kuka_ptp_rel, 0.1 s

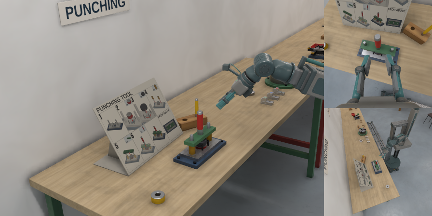R joints 55 111 6 15 -13 -70 -161, 349 -518 1101, 19 -66 -73, -96 -28 0, 37. Torso joints 603. Base. Camera 1608 158 1686, -73 -57 -39, -60 80 -6

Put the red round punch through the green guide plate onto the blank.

; hold
